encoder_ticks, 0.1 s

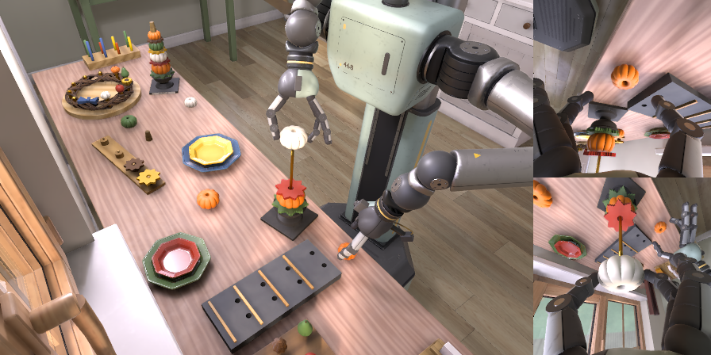R joints 125 21 -92 125 -68 5 68, 447 49 292, 37 32 -87, -67 74 -2, 60, tips 0 -41 145, 23 78 145, 0 37 147, -23 78 145. L joints 89 76 -100 130 -57 0 -16, 423 236 62, 16 -40 -91, 93 38 0, 86, tips 0 53 145, 23 -103 129, 0 -50 147, -23 -102 129. Torso joints 662. Base. Camera 977 560 839, -48 -55 -68, -75 66 -1
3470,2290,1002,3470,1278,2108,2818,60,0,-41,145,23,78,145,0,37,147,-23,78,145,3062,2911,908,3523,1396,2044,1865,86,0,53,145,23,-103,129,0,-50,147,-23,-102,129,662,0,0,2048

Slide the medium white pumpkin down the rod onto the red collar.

3455,2287,993,3473,1282,2088,2817,45,0,-32,144,23,78,145,0,24,145,-23,78,145,3062,2910,908,3523,1396,2044,1865,86,0,53,145,23,-103,129,0,-50,147,-23,-103,129,662,0,0,2048
